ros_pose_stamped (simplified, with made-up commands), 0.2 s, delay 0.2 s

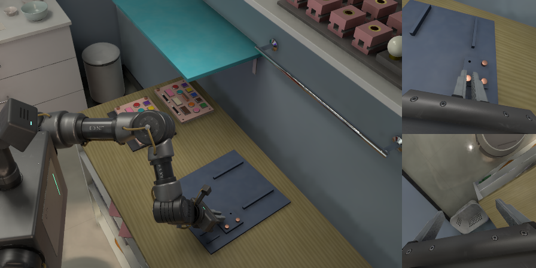R 417 -451 257, 0 0 -100, 0 100 0, 110. L 611 78 42, 66 32 -68, 44 -90 0, 12. Base. Camera 421 -803 1289, 10 71 -69, 99 -14 0
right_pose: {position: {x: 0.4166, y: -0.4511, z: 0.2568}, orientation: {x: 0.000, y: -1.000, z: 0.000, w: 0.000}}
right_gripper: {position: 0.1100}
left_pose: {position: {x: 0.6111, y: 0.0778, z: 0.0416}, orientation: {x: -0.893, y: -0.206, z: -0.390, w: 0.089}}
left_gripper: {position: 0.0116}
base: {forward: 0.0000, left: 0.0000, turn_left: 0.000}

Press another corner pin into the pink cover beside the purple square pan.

right_pose: {position: {x: 0.4165, y: -0.4510, z: 0.2569}, orientation: {x: 0.000, y: -1.000, z: 0.000, w: 0.000}}
left_pose: {position: {x: 0.6095, y: 0.1162, z: 0.0576}, orientation: {x: -0.893, y: -0.206, z: -0.390, w: 0.089}}
left_gripper: {position: 0.0000}
base: {forward: 0.0001, left: 0.0000, turn_left: 0.000}
